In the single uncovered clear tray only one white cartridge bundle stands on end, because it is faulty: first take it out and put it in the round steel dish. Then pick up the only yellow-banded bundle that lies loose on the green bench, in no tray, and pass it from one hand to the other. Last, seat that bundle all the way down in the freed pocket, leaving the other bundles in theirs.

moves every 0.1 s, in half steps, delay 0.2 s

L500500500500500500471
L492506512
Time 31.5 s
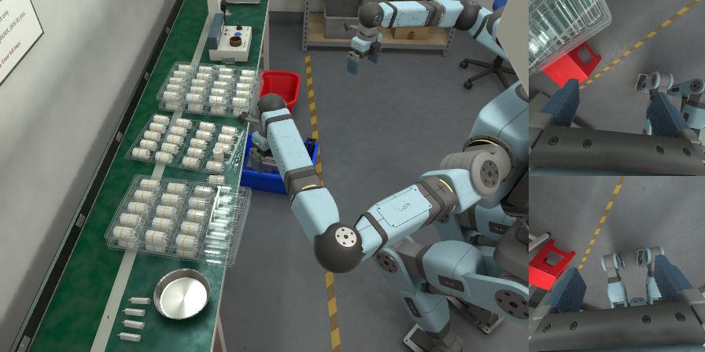C546 R581713580500600500577500564094e672687616 L502721474500600500577500564094e535691381

L478516529
L462530549e476474546
L449538567e469468563
L443542577
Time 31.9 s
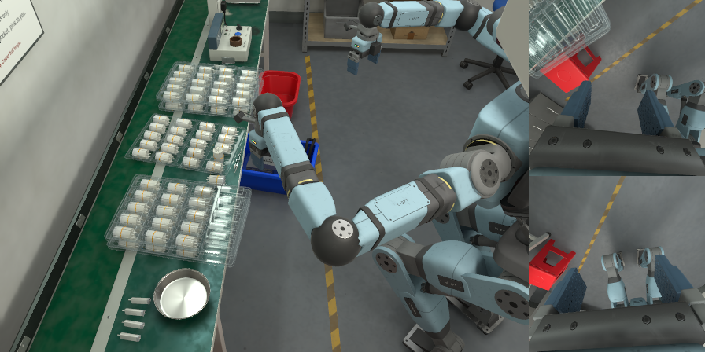C546 R581713580500600500577500564094e672687616 L499723479500600500577500564065e534689384

L441544579
L441544579
L440544578
L441544579
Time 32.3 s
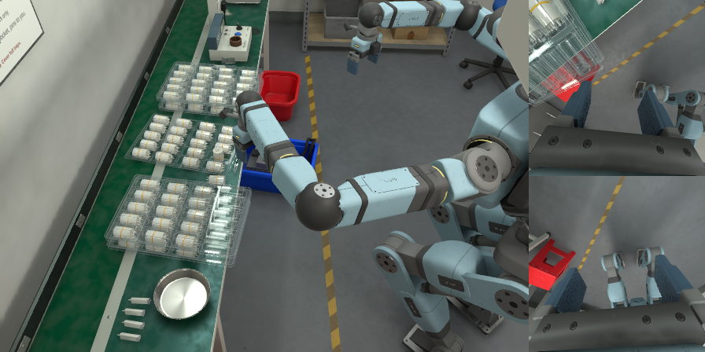C546 R581713580500600500577500564094e672687616 L486733495501600499577500564065e526682401

L440544580
L439544579
L440544578
L441544579
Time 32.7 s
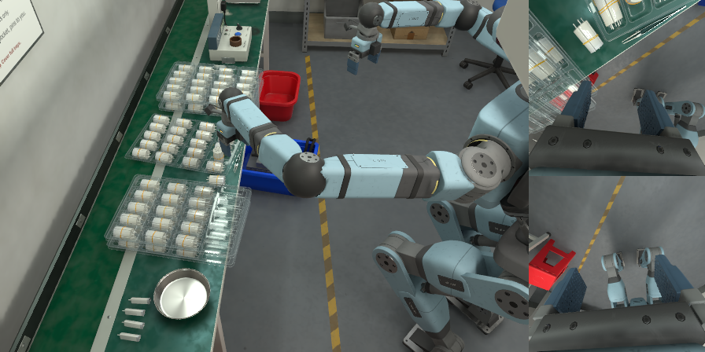C546 R581713580500600500577500564094e672687616 L473742513501600499577500564065e520681423

L443542577e500528614
L452536564e506522601
L465526548e507524578
L479514527
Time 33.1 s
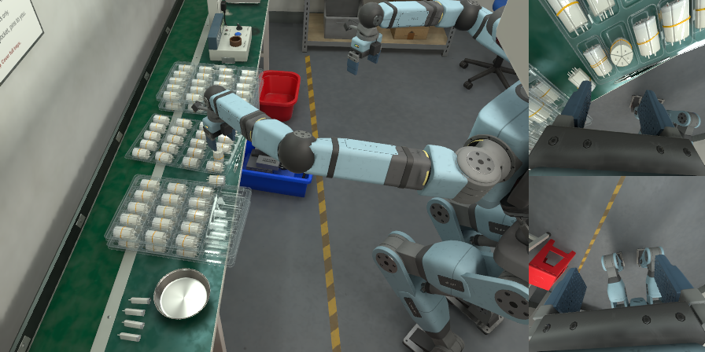C546 R581713580500600500577500564094e672687616 L460752529501600499577500564065e519686448

hold
L497498501
hold
L499500502
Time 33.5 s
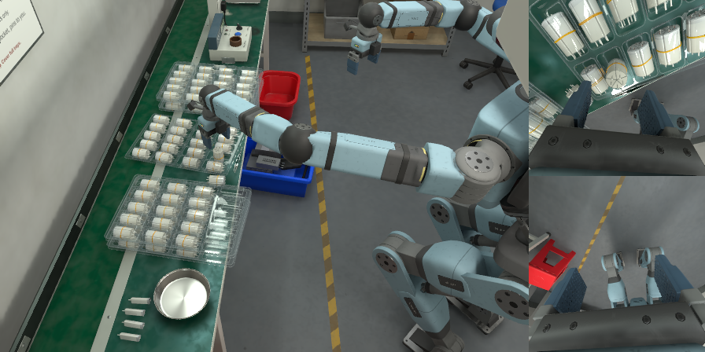C546 R581713580500600500577500564094e672687616 L457755534500600500577500564065e520690459

hold
R500500500 L500504500
L500518500
L500534500
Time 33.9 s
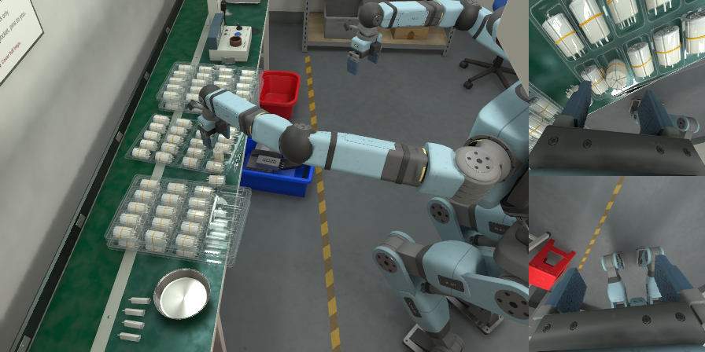C546 R581713580500600500577500564094e672687616 L456755534500600500577500564065e520690459

L500546500
L501548498
L501542498
L498532499
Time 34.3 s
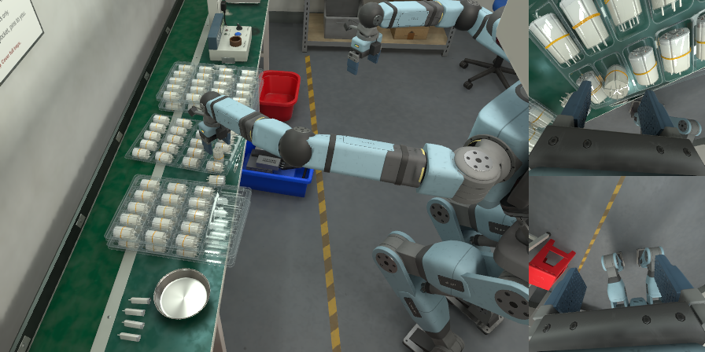C546 R581713580500600500577500564094e672687616 L457763534500600500577500564065e520694460

L498516499
L500504500
hold
hold
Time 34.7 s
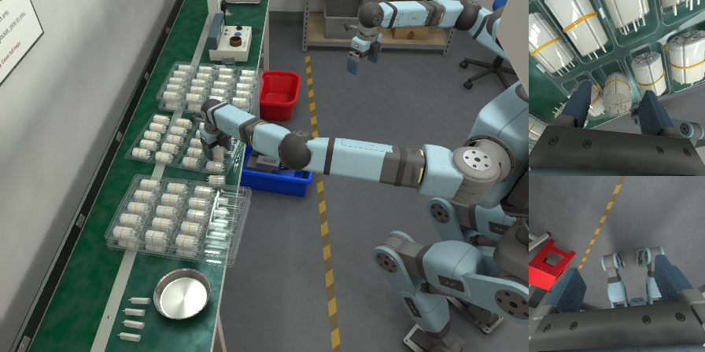C546 R581713580500600500577500564094e672687616 L457769534500600500577500564065e520697461

L500500500500500500460
L500500500500500500460
L500500500502500501460
L500500500500500500460
L500500500500500500464
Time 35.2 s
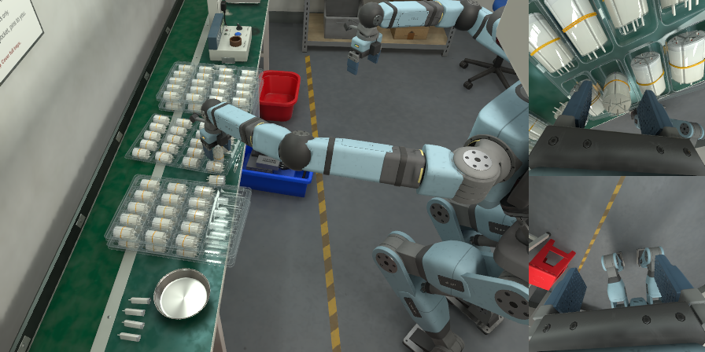C546 R581713580500600500577500564094e673687616 L457768534500600500577500564053e520697461

L500500500
L498494499
L500474500e499480502
L499448497
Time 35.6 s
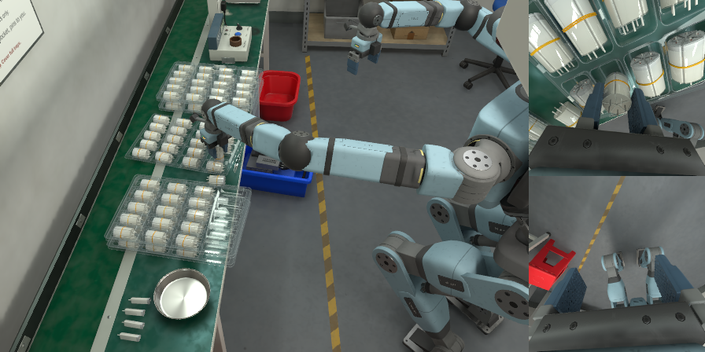C546 R581713580500600500577500564094e673687616 L457768534500600500577500564035e520697460

L499424484
L497416466
L493426439
L490440418e495466422
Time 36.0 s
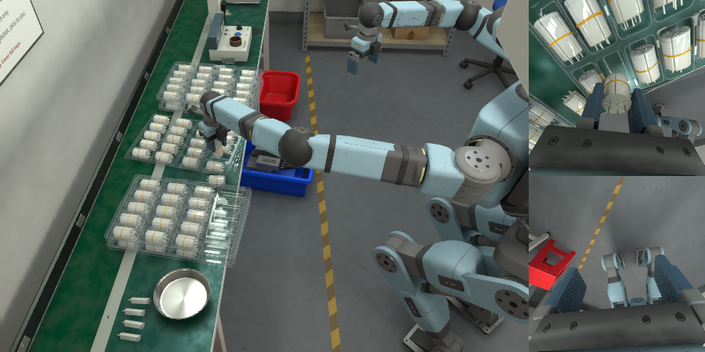C546 R581713580500600500577500564094e672687616 L456758533500600500577500564035e519691457

L487446409e499466420
L487448409
L489450410
L487450409
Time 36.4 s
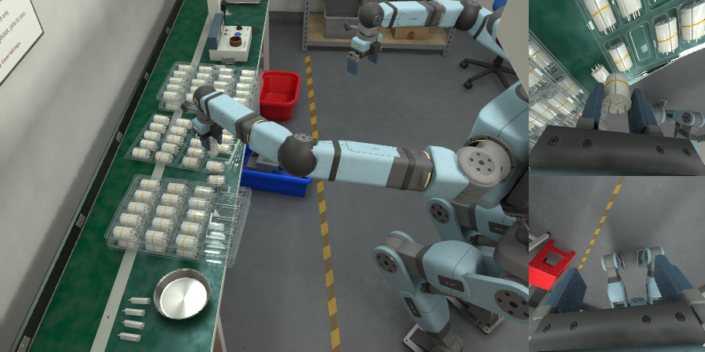C546 R581713580500600500577500564094e673687616 L454743516500600501577500564035e519683441

L488450407
L488454407
L488462404e515494432
L488472400
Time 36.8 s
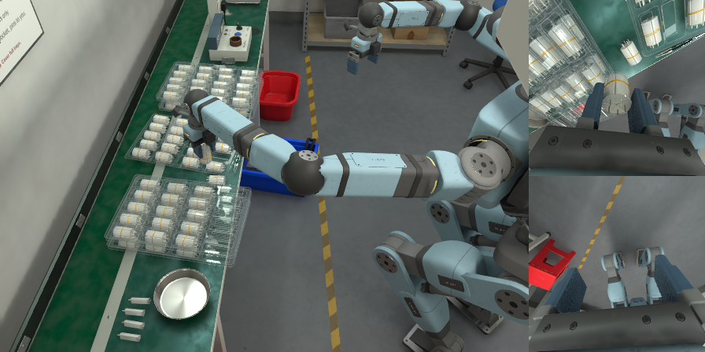C546 R581713580500600500577500564094e672687616 L452732496500600501577500564035e520681423

L488482397
L486492396
L488502397
L488510397
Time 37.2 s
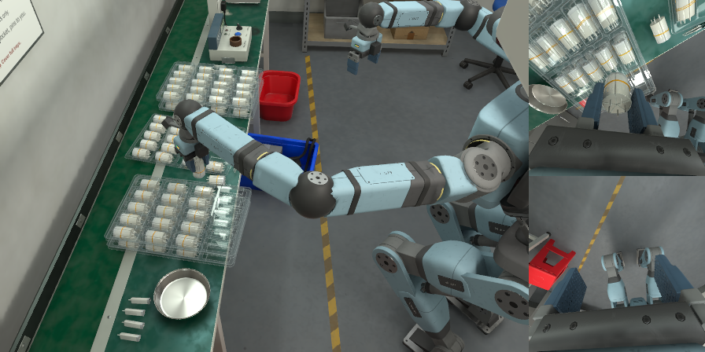C546 R581713580500600500577500564094e673687616 L449725474500600501577500564035e524682407

L488518397
L490526398
L490532401
L489538403
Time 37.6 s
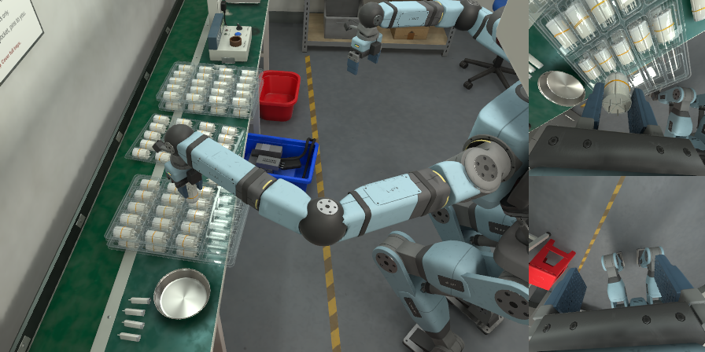C546 R581713580500600500577500564094e673687616 L446727451500600501577500564035e529688394

L489542406
L491546407
L493552408
L492554412
